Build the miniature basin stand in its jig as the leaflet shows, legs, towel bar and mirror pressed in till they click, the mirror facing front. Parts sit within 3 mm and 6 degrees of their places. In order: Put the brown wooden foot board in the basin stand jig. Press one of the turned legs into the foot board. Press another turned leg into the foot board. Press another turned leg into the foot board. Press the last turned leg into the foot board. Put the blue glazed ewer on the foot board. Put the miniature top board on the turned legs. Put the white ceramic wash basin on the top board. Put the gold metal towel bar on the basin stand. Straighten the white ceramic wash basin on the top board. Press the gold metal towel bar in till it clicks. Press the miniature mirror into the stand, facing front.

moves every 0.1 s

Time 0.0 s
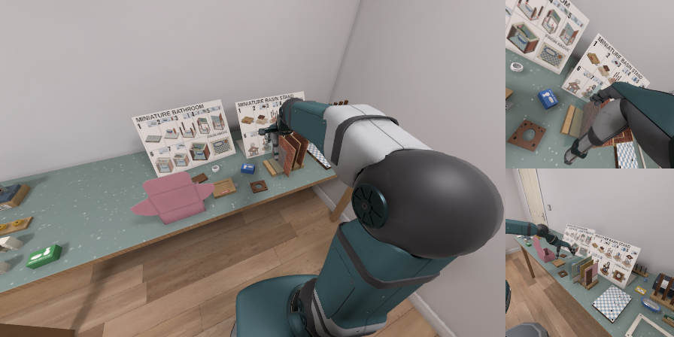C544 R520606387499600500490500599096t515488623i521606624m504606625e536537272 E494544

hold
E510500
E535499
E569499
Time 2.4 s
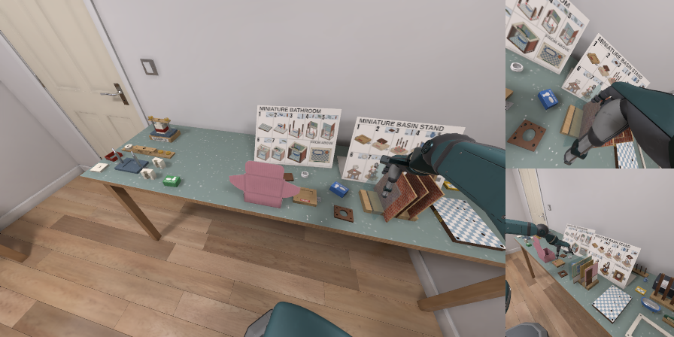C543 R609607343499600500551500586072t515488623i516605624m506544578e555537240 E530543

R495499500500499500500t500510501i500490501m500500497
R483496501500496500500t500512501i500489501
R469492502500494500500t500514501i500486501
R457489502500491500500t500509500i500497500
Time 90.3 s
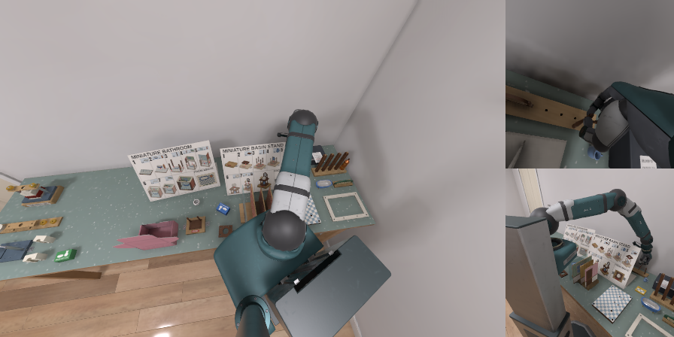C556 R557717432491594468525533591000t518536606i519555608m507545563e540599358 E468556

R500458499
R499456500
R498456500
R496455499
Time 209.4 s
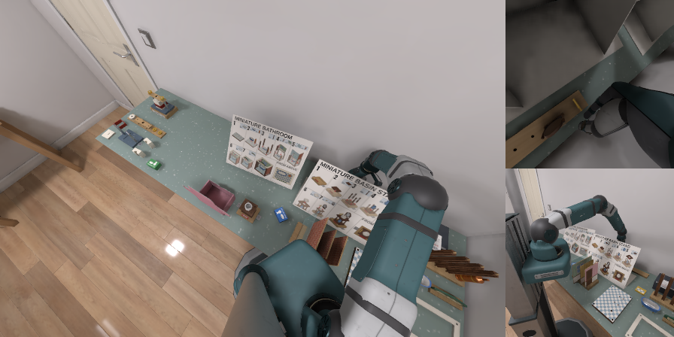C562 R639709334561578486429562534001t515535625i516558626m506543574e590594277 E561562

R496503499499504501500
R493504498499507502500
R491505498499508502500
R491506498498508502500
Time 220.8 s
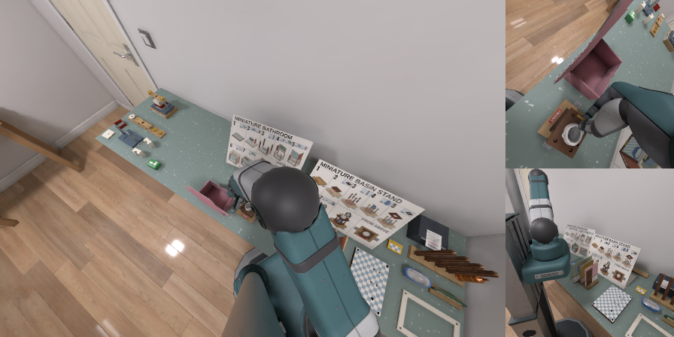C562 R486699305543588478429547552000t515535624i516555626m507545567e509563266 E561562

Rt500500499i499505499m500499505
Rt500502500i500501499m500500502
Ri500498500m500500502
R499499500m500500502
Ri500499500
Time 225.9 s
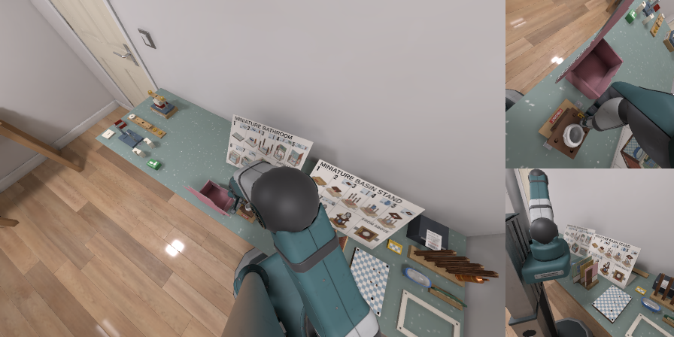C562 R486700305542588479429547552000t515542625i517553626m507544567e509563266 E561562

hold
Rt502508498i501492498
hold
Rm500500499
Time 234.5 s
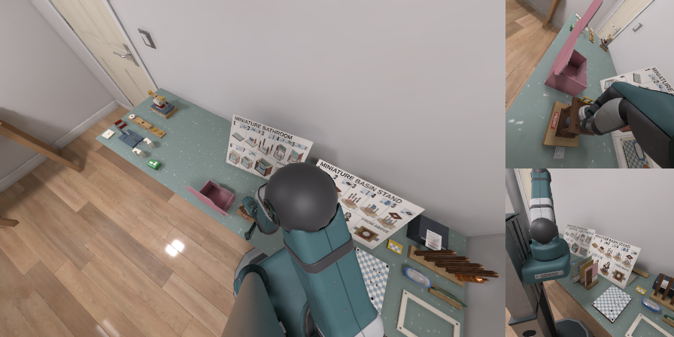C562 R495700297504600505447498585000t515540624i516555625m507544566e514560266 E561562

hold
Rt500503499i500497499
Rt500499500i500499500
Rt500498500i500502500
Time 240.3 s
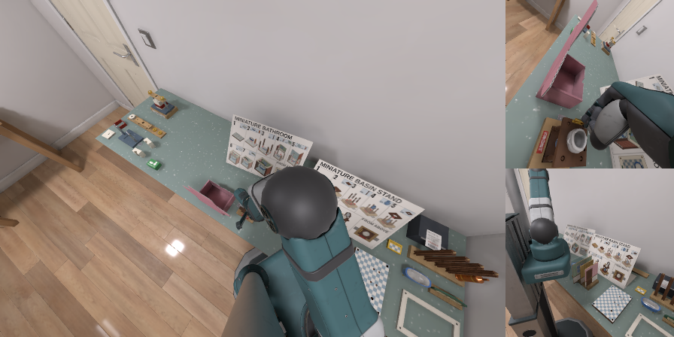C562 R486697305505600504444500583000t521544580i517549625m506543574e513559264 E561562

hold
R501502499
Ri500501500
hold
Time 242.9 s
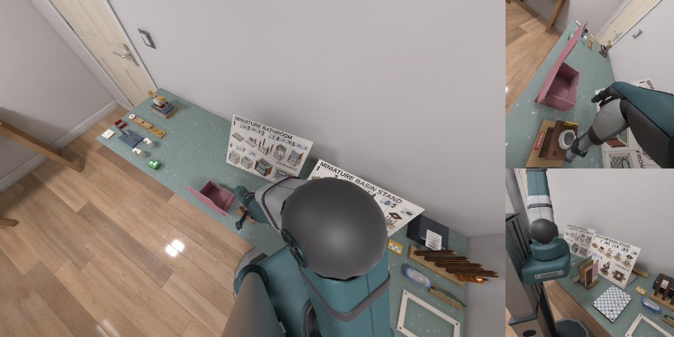C562 R487685303505600503444500583070t515489623i516606624m506543574e518549255 E561562

R507498502500502500500t500514501i500489502
R518493506500505500500
R531488510500509501500i499487500
R542485513499513501500i499489492
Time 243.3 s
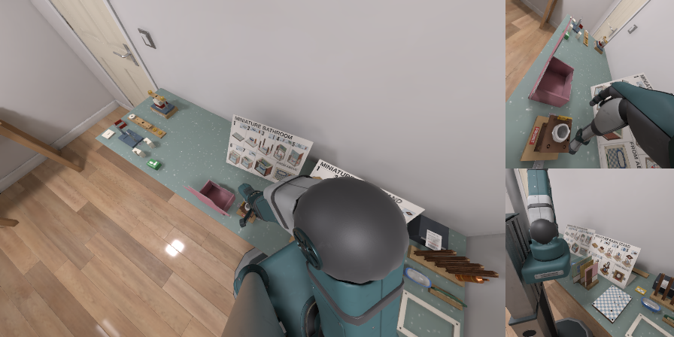C562 R494682305505600503450500587051t515502626i515593626m506543574e522546254 E561562

R549483515499515501500i500489488
R552482517500516501500t500500497i501489484
R553482517500516501500t500505493i501490489
R554482517500516501500t500510485i501490494
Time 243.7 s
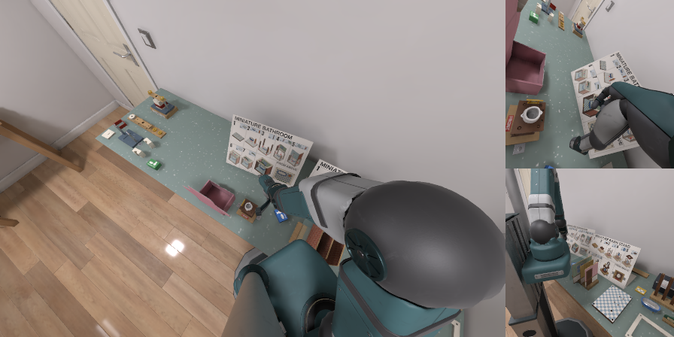C562 R514675312503600501471500596039t516506623i516576609m506543574e533541251 E561562

R555481517499516501500t500510484i501491499
R555481517499516501500t500509488i501488500
R554482517500515501500t501510495i501488500
R552483516500515501500t501510499i500495500
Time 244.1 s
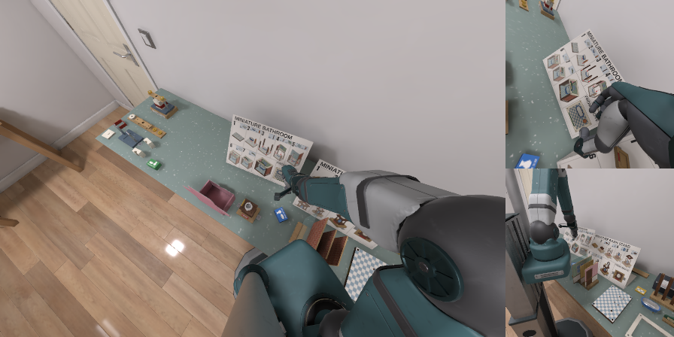C562 R535667318501600500493500600019t516519607i518563608m506543574e542538246 E561562

R546485514500513501500t502510500i501495500
R535488510500509500500t501507500
R523493506500505499500t500508500
Rt500504499
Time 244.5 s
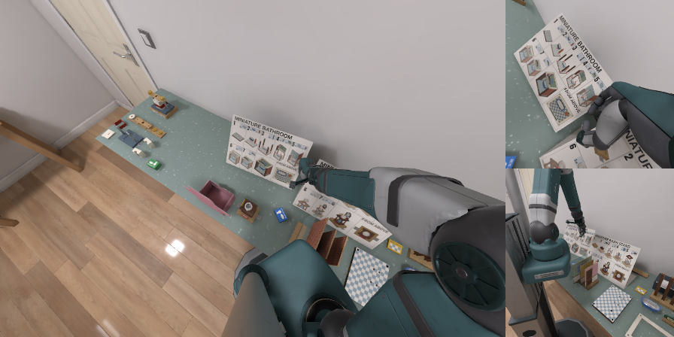C562 R549662323500600499508501600005t517531607i519559608m506543574e547537244 E561562

Rt500499498i500496498m500500498
Rt500500499i500499500m500501500
Rt500503500m500500501
hold
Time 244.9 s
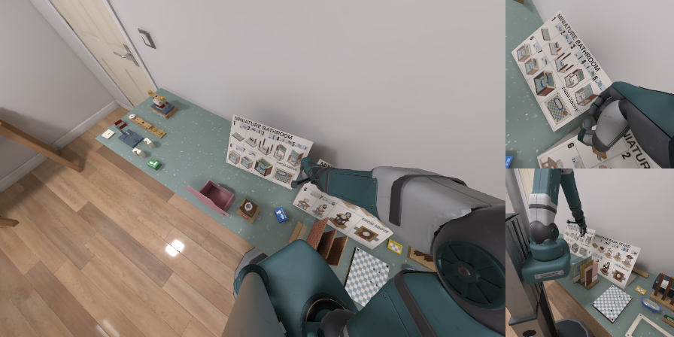C562 R550662323500600499508501600003t517533606i519557608m506543574e547537244 E561562

Rt500501501 B495500500
Rt500501499i500498498m500500499 B486500500
R499499499t500501500i500500499m500501500 B476500500
Rt500502499i500498499m500500499 B467500500
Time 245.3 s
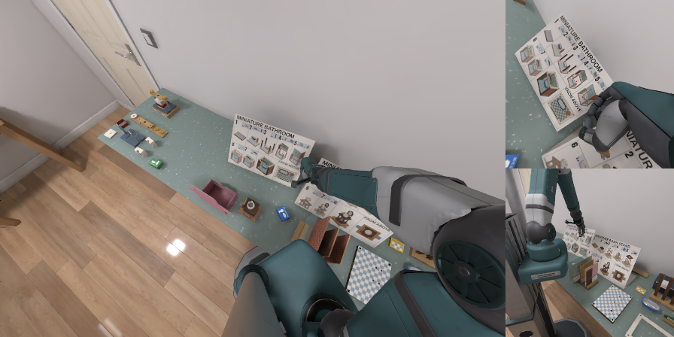C562 R550662323500600499508501600000t518535606i519557607m506543574e547537244 E561562

Rm500500497 B458500500
B451500500
Rt500500501i500502501m500500502 B444500500
Rt500500501m500500502 B438500500
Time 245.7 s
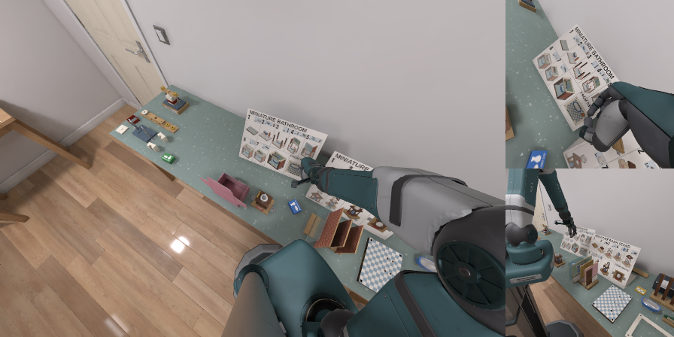C562 R550662323500600499508501600000t518536606i519556607m506543572e547537244 E561562

Rm500500502 B433500500
B431500499
B429500499
B429500500
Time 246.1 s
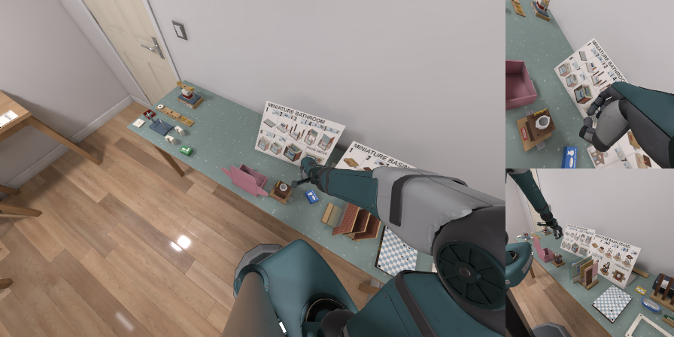C562 R550662323500600499508501600000t518536606i519558608m506543574e547537244 E561562

B430500500
B432500500
B436500500
B441500500
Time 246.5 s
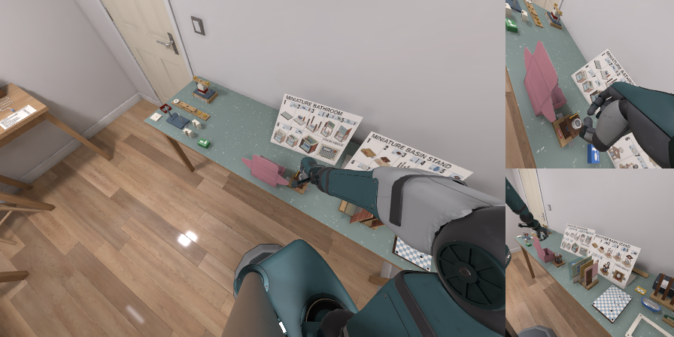C562 R550662323500600499508501600000t518536606i519558608m506543574e548537244 E561562

B447500500
B454500500
B461500500
B471500500
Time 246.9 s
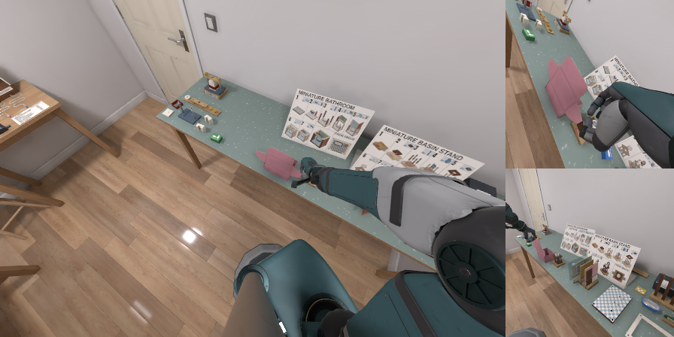C562 R550662323500600500508500600000t518536606i519558608m506543574e548537244 E561562

B480500500
B490500500
hold
hold
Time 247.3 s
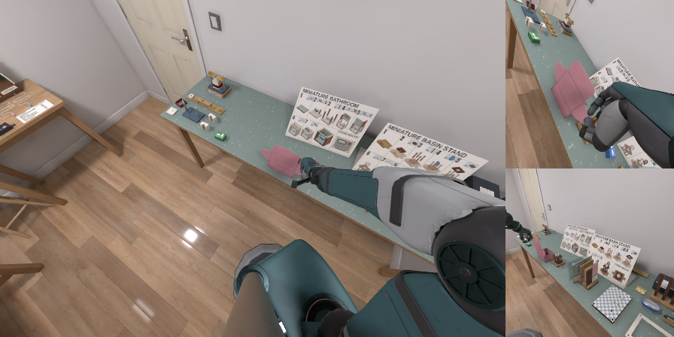C562 R550662323500600499508500600000t518536606i519558608m506543574e548537244 E561562

hold
hold
R501501501
R509506509500502500500
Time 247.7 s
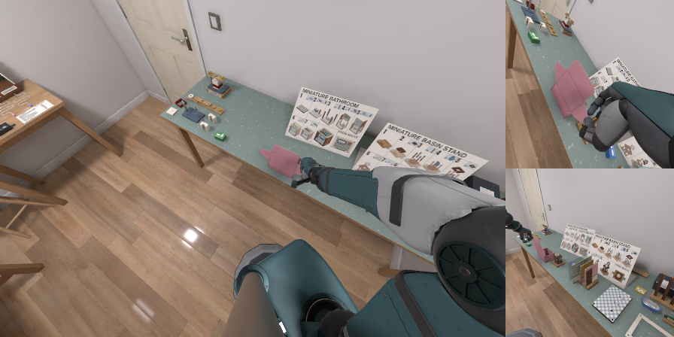C562 R550662323500600499508501600000t518536606i519558608m506543574e548537244 E561562

R517512518500504500500
R525519527500505500500
R531523533500506500500
R535525536501507500500
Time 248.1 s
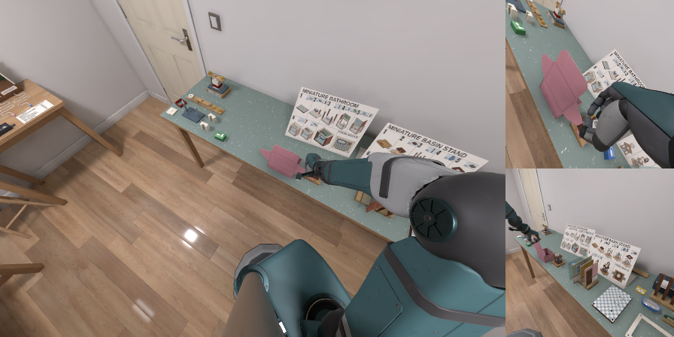C562 R558668331500600499513501599000t518536606i519558608m506543574e552544255 E561562

R537525537501506500500
R537525537501506500500
R536526535501505500500
R532531531501504499500
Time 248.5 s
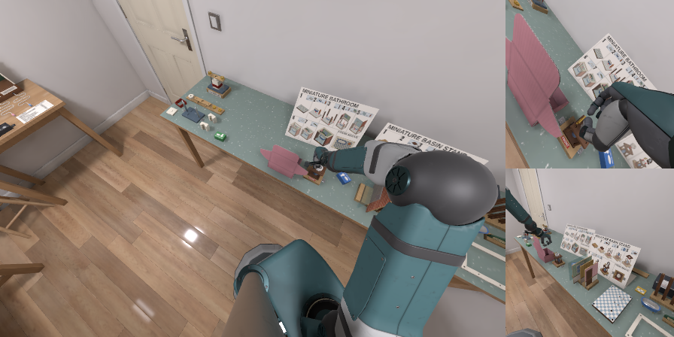C562 R572679347500600499523501597000t518536606i519558608m506543574e559557269 E561562

R526535525501503499500
R516531515501502500500
R507524506
R502513500
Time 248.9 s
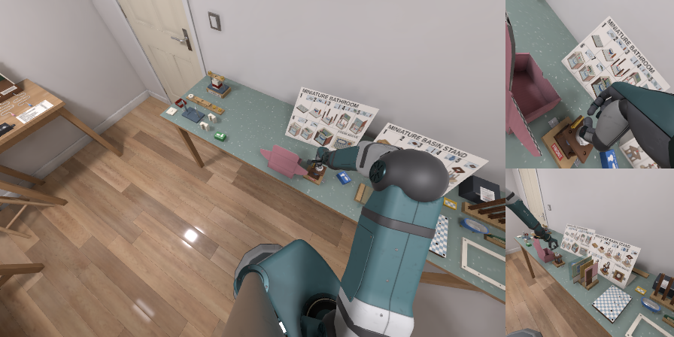C562 R581693356500600499526501596000t518536606i519558608m506543574e563569277 E561562

R501505499
hold
hold
hold
R501504501t500505500i500495500
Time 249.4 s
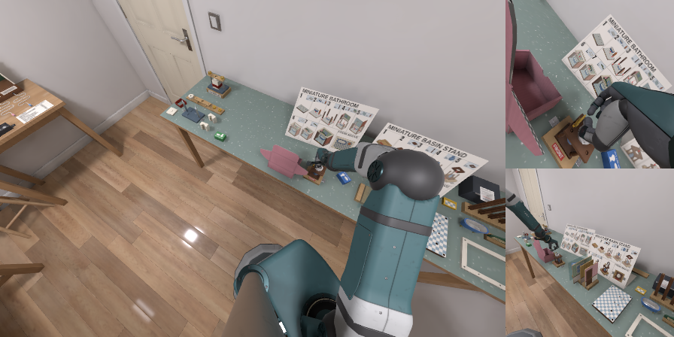C562 R581694356500600500526500596000t518536606i519558608m506543574e564570278 E561562

R502509502
R502511502i500495500
R501511501t500503500i501496500
R501509500t500500499i500498499
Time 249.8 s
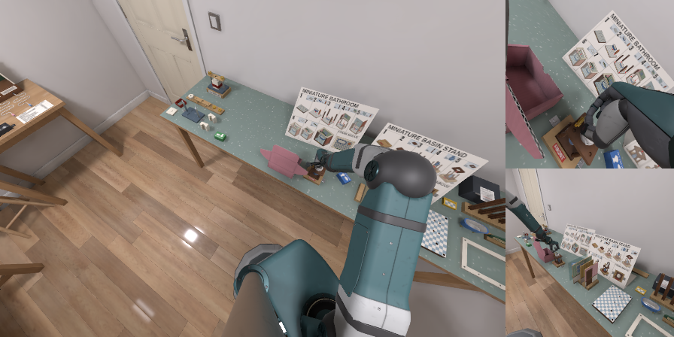C562 R582699356500600500527500596000t518541607i519553609m506543574e564573280 E561562

R501508500t500502498i500497498m500501498
R500507499i500497498m500500497
R500506499t500502499m500500497
R500505498500500500500t500503499m500500497
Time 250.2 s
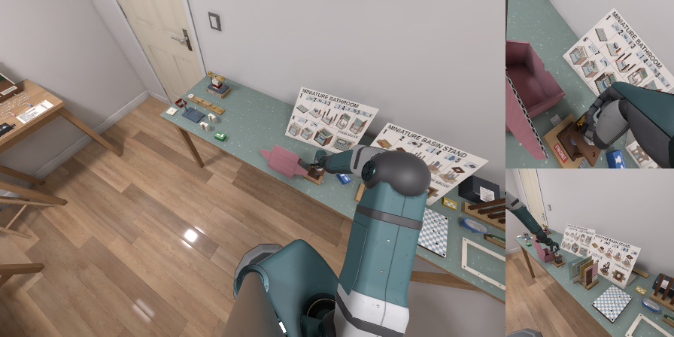C562 R582701357500600500527500596000t517541606i519552607m506543571e565575281 E561562

R500505498m500500497
Rm500500497
Rm500501498
hold
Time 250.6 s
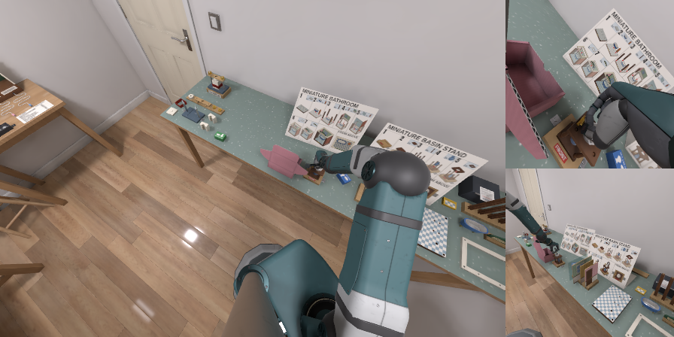C562 R582701357500600501527499596000t517541605i519552607m506544567e565575281 E561562

Rm500500499
hold
R500507498
R500509498
R500509497
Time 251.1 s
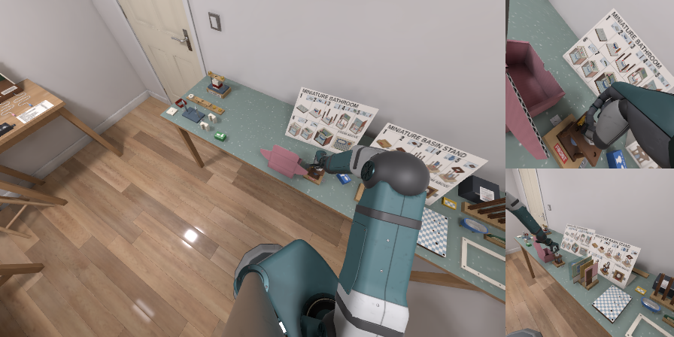C562 R582701357501600501527499596000t517541605i519552606m506544566e565576282 E561562

hold
hold
R500503499
R500498500
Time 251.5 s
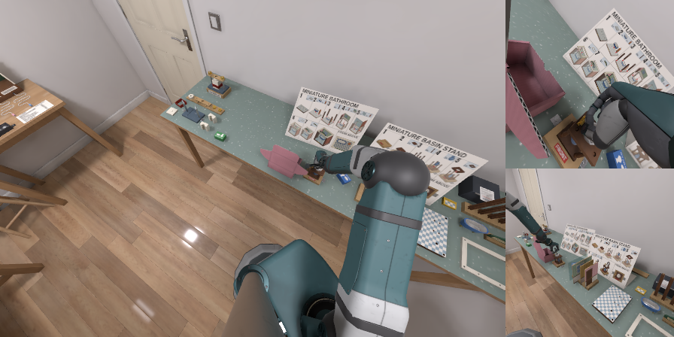C562 R582701357500600501527499596000t517541605i519552606m506544566e565575281 E561562

R501490501
R501482500
R500479500
R500482500
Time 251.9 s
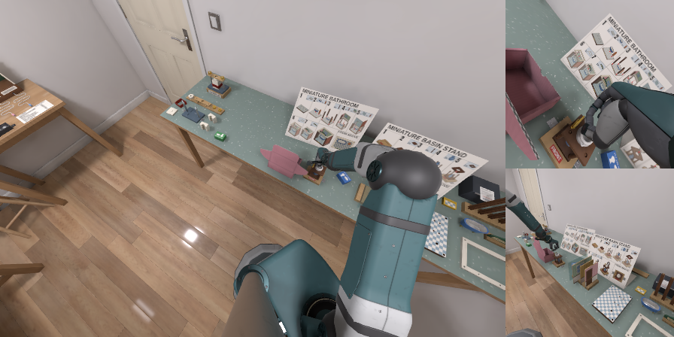C562 R582694357500600500527500596000t517541606i519552608m506544566e564571279 E561562

R500489500
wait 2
Rt501502499
Rm500500501
hold
Rm500500501
Rt500498503i499504506m500500504
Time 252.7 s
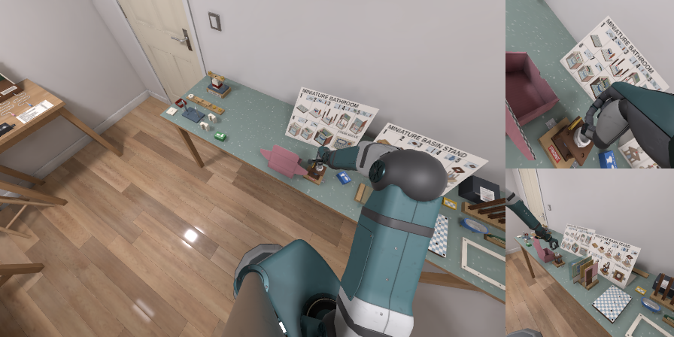C562 R582692357500600500527500596000t518541606i519552608m506544567e564569278 E561562

Rt500484514i498520516m499502524
Rt498465519i499537518m498521547
Rt498455512i504543509m497554550
Rt500467504i505531500m500557532
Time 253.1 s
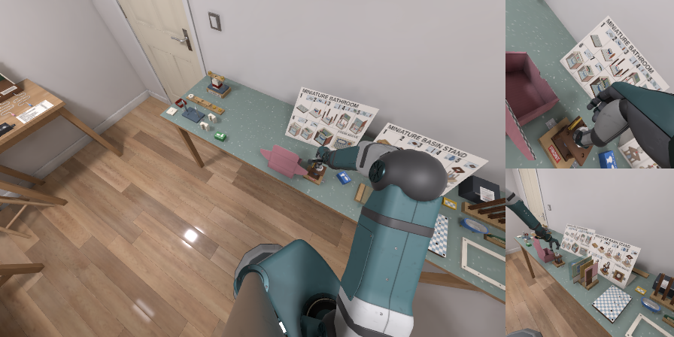C562 R582692357500600500527500596054t516508625i518590627m504565616e564569278 E561562

Rt499483499i506515497m502539509
Rt499492498i503506498m503517500
hold
hold
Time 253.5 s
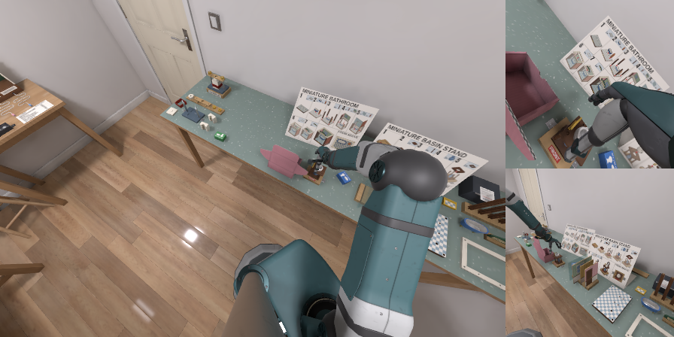C562 R582692357500600500527500596096t515489623i523602625m507605626e564569278 E561562

R504490496499501500500
R509480490498501500500t500510501i501496500m500495500
R517472482496502500500t500517502i501490500m500489500
R524469476494503500500t500515501m500489500
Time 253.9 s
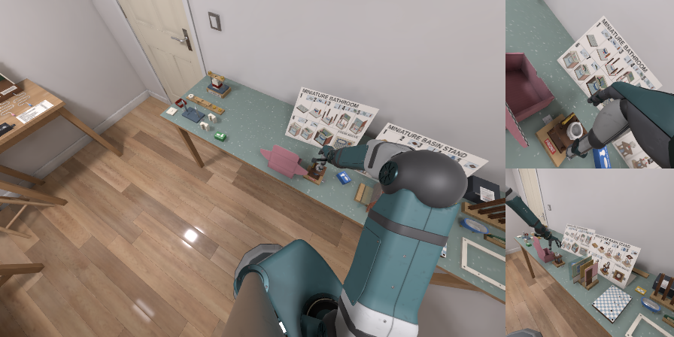C562 R585687354500600498528502596091t515494624i524598627m507603626e565563273 E561562

R528467473493503500500t500511500i500495498m500489500
R529466472493503500500t500510500i500493499m500489500
R529466471493503500500t500512500i500489500m500488500
R530466471493503500500t500512500i500488500m500488500
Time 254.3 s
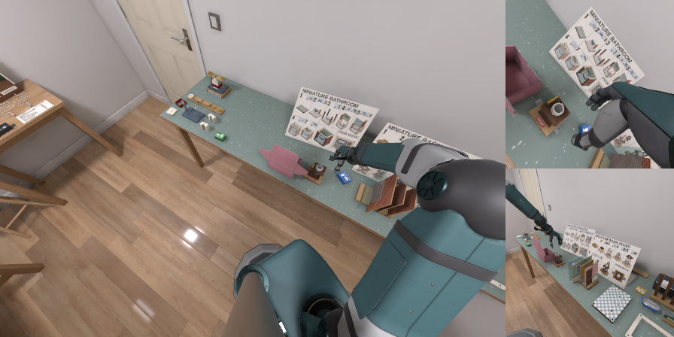C562 R596673343500599489532510594062t515510625i524588625m507587626e567553262 E561562

R530467470493503501500t500510500i500488500m500488500
R531467471493504501500t500509500i500488500m500487500
R531466471493504501500t500509500i500488500m500487500
R531466471493504501500t500501499i500498499m500498499
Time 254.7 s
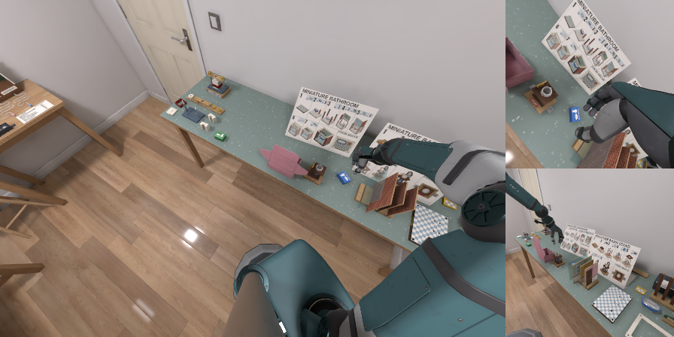C562 R609657329498598479538520590030t515524625i524570626m507569626e569545252 E561562

R530467472493504502500t500505499i500497500m500497499
R527470474494503502500t500500499i500499500
R522477479495503501500t500504500i500496500m500495500
R516484485497502501500t500503499
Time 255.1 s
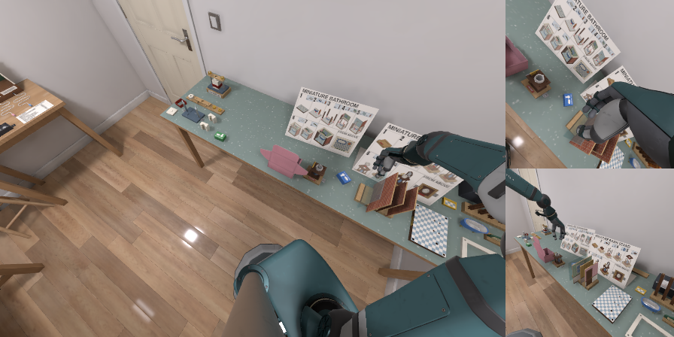C562 R619645318495596472541528587024t515527624i524567625m507566625e570541244 E561562

R509491492
R504497497499500500500t500499500
Rt500502500i500498499m500499499
Rt500497501i499500500m499500500
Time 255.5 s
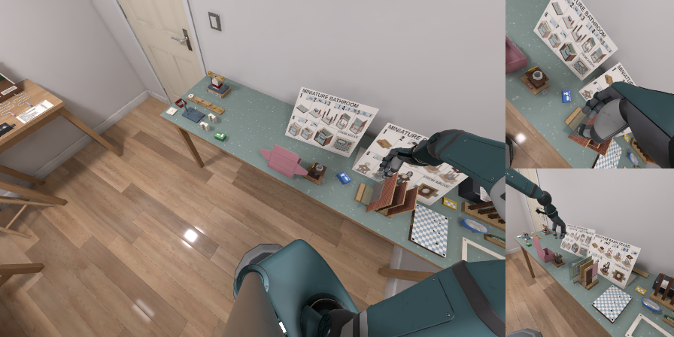C562 R621643316494595470542529586020t515529623i524565625m507564625e570541243 E561562

Rt500502500i500498500m500498500
B505500500
Rt500499500i500501500m500501500 B513500500
Rt500502500i499500500m499500500 B523500500
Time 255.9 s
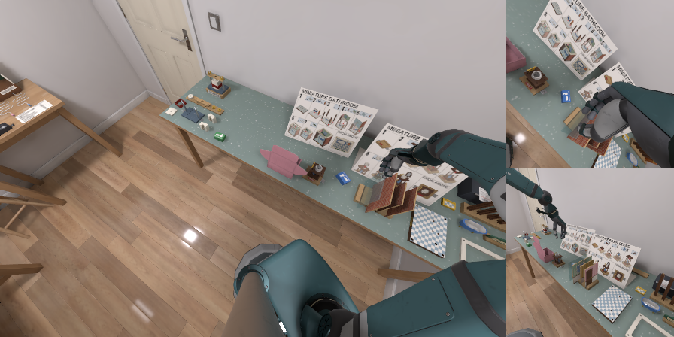C562 R622643316494595470542529586018t516530624i524564625m507562625e571541243 E561562

Rt500499501i500501501m500502501 B532500500
B541500500
B548500501
B555500501
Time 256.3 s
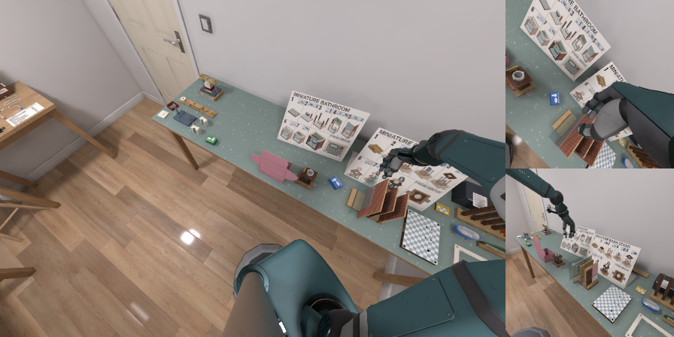C562 R622643316494595470542529586020t515529625i524565626m506564626e571541243 E561562

B561500501
B566500500
B569500500
B571500501
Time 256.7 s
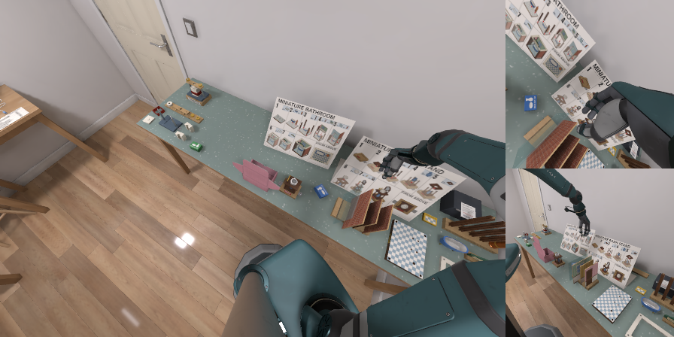C562 R621643316494595470542530586021t515529625i524565626m506564626e570541243 E561562

B572500501
B571500501
B568500500
B565500500
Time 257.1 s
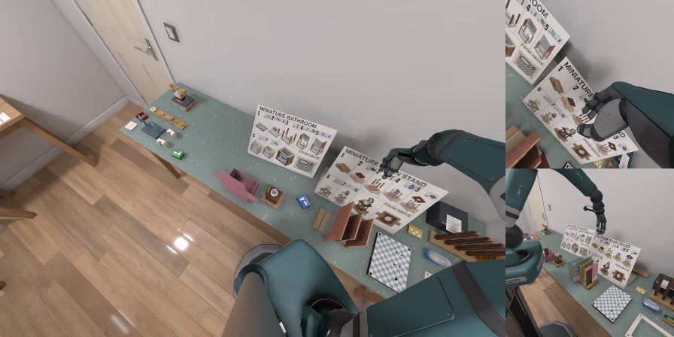C562 R621643316494595470542530586021t515529625i524565626m506564626e573541244 E561562

B561500500
B554500501
B547500501
B539500500
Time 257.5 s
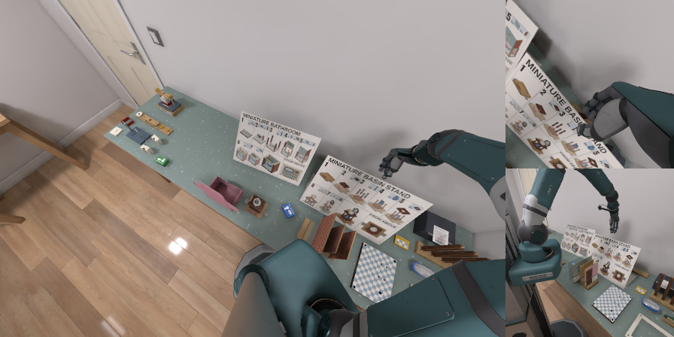C562 R621643316494595470542530586021t515529625i524565626m506564626e570541243 E561562

B531500500
B522500500
B513500500
hold
